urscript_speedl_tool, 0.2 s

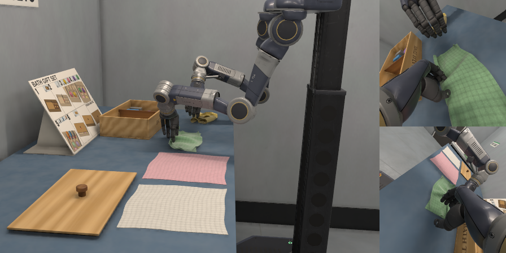R 39 388 1696, -10 99 -8, -8 -9 -99, 50, tips 15 14 125, 21 80 125, 4 79 125, -12 79 121, -28 82 109. L -55 459 1561, 5 100 0, -9 1 -100, 29, tips 15 -22 125, 21 -63 125, 4 -68 125, -12 -66 122, -27 -65 109. Base. Camera 475, 0 26 97, 100 -2 0

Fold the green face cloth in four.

speedl(in_tool([0.000, 0.000, 0.000, 0.00, 0.00, 0.00]), a=5) # right
rq_move(122) # right
set_thumb([0.000, 0.000, 0.000]) # right
set_index([0.000, 0.000, 0.000]) # right
set_middle([0.000, 0.000, 0.000]) # right
set_ring([0.000, 0.000, 0.000]) # right
set_little([0.000, 0.000, 0.000]) # right
speedl(in_tool([0.000, 0.000, 0.000, 0.00, 0.00, 0.00]), a=5) # left
rq_move(207) # left
set_thumb([0.000, -0.015, 0.001]) # left
set_index([0.000, 0.010, 0.002]) # left
set_middle([0.000, 0.014, 0.000]) # left
set_ring([0.000, 0.016, 0.000]) # left
set_little([0.000, 0.016, 0.000]) # left
set_base([0.000, 0.000, 0.00])
